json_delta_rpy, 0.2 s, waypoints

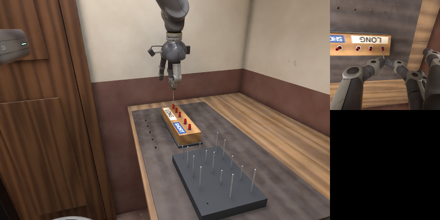R 643 174 174, 0 12 -99, 2 99 12, 0, tips 0 -12 176, 30 95 176, 0 10 178, -30 94 176. Camera 399 -584 397, 24 89 -40, 96 -27 -3

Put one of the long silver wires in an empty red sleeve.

{"arm": {"position": {"x": 0.4, "y": 3.3, "z": -1.2}, "thumb": {"thumb_x": 0.0, "thumb_y": 5.9, "thumb_z": -2.5}, "index": {"index_x": 0.0, "index_y": -0.4, "index_z": 0.2}, "middle": {"middle_x": 0.0, "middle_y": -9.8, "middle_z": -3.9}, "ring": {"ring_x": 0.0, "ring_y": 0.1, "ring_z": -0.1}}}
